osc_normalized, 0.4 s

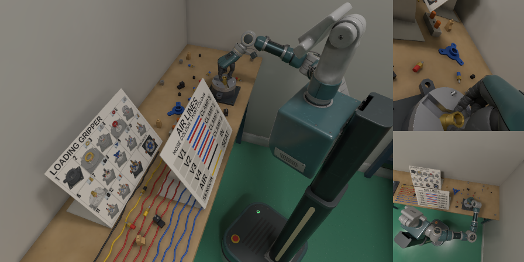R 564 -244 104, 4 1 -100, 46 89 3, 9, tips 15 30 124, 15 63 125, 6 45 62, -10 43 55, -22 42 50. Base. Camera -91 647 884, 47 -49 -73, -72 -69 0

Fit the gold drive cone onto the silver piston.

[0.000, 0.001, -0.003, 0.000, 0.000, 0.000, 0.68, -0.009, -0.115, 0.025, -0.012, 0.117, 0.027, 0.000, 0.000, 0.000, 0.000, 0.000, 0.000, 0.000, 0.000, 0.000, 0.000, 0.000, 0.000]
